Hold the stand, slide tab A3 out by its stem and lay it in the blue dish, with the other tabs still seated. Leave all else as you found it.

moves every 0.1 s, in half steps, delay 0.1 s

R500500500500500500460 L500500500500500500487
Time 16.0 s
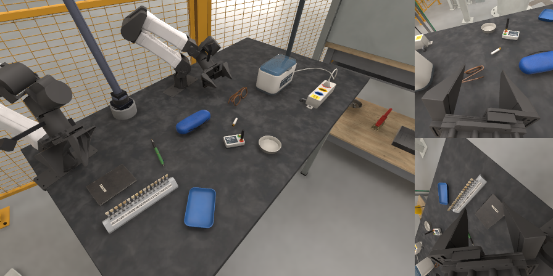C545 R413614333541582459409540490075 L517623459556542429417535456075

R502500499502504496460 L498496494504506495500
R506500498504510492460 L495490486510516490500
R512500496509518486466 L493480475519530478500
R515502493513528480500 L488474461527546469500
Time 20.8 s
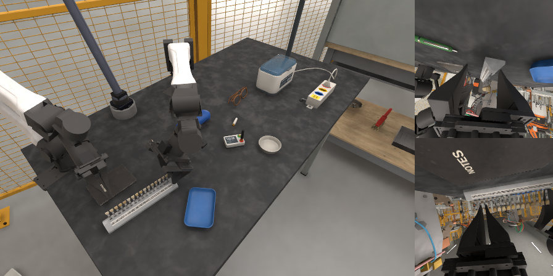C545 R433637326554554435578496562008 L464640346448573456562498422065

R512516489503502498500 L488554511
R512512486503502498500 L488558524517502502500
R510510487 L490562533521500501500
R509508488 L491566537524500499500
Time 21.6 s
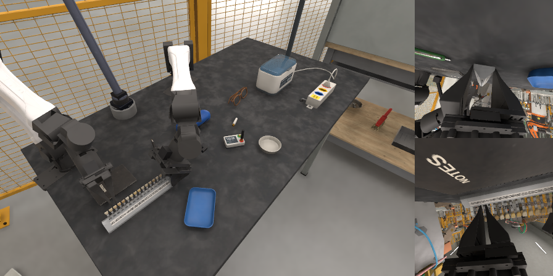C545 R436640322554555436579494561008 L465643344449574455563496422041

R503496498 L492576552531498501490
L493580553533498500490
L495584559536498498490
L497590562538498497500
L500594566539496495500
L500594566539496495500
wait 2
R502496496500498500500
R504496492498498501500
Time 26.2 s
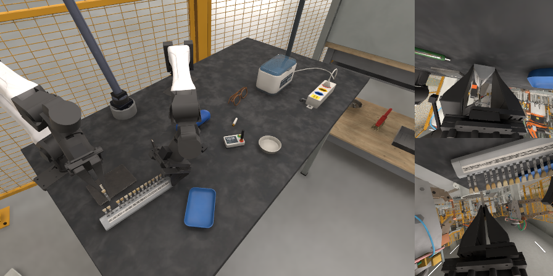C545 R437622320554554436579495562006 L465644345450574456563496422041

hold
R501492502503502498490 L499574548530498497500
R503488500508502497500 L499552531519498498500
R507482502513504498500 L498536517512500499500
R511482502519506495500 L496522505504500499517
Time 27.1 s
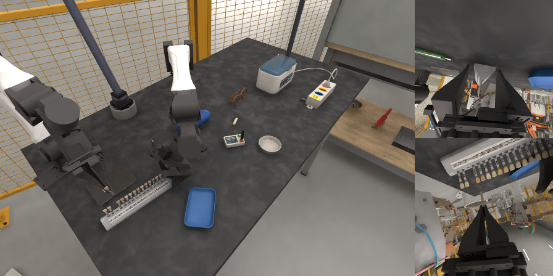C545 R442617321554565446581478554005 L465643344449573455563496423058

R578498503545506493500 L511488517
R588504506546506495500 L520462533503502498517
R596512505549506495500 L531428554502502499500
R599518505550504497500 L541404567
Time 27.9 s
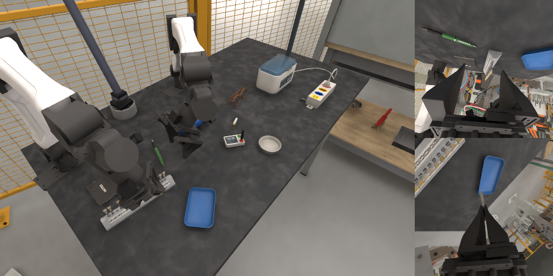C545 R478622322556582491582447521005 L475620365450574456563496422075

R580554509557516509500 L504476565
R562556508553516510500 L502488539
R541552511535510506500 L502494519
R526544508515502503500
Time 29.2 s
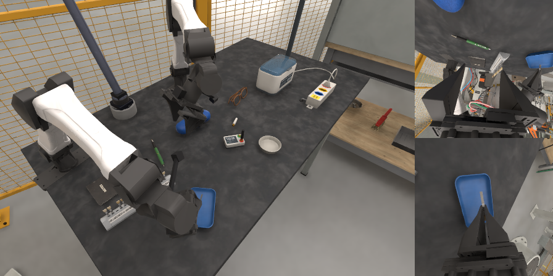C545 R496639324552584517586449491005 L476616377450575457563497422075

R501536502
R501530502
R501522504
R500516503
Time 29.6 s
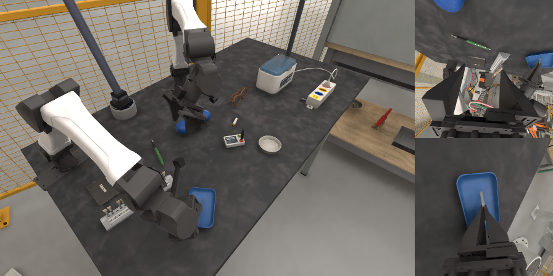C545 R496646324552584518586449492005 L476616377450575457563497422075

hold
hold
hold
R500510503501500502511
hold
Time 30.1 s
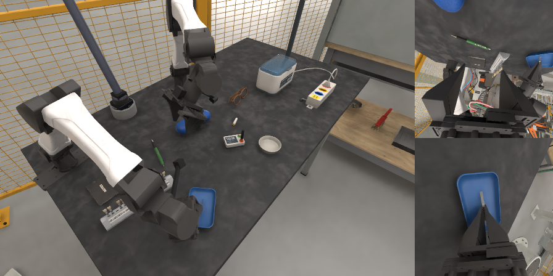C545 R496646324552583518585448492014 L476616377450575457563497422075

hold
R497512502
R495500504
R496480505
R491452504502500503540
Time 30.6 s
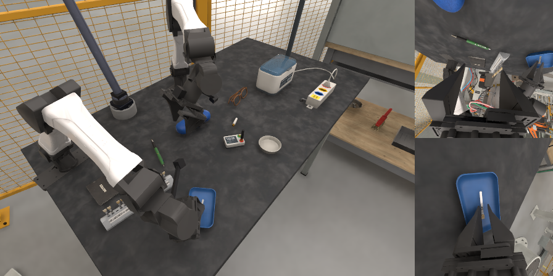C545 R496645324552583518585449491016 L476616377450575457563497422075

R484420502500500500540
R478400507499500498540
R468396507498500497533
R462406506
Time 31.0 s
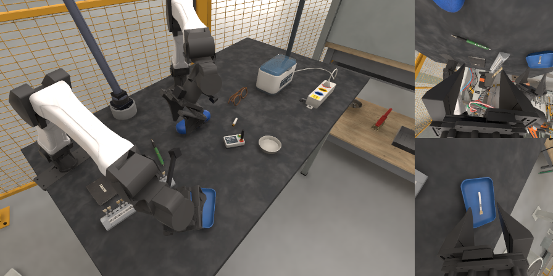C545 R492631325551584519586450491071 L476616377450575457563497422075

R459422506
R466442505
R476460505
R488476504
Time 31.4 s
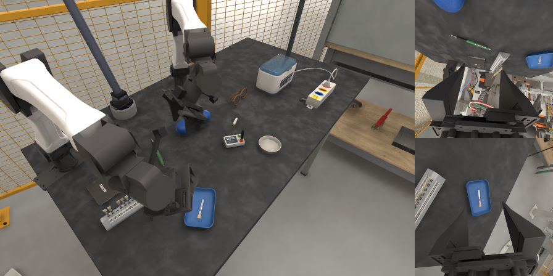C545 R485618327551584518586450491075 L476616377450575457563497422075

R496484501
hold
hold
hold
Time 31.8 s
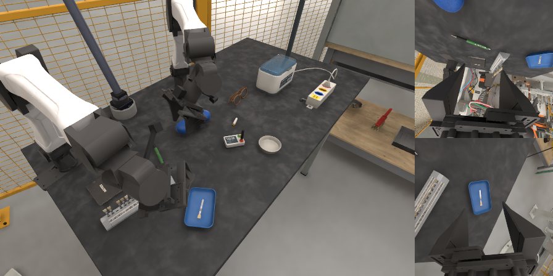C545 R484617327551584518586450491075 L476616377450575457563497422075

hold
hold
hold
hold
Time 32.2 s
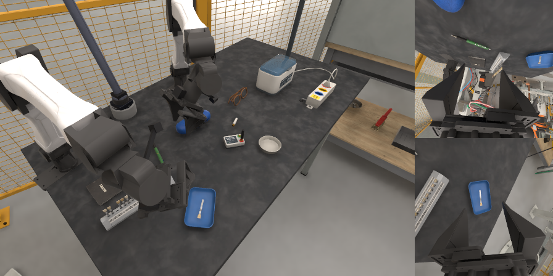C545 R484617327551584518586450491075 L476616377450575457563497422075

hold
hold
hold
hold
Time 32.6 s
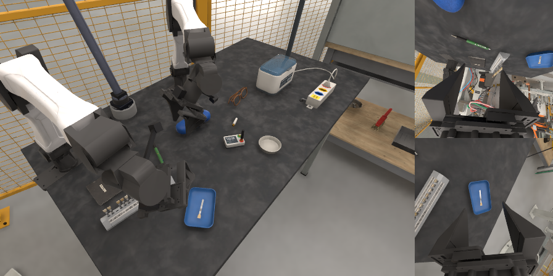C545 R484617327551584518586450491075 L476616377450575457563497422075

done
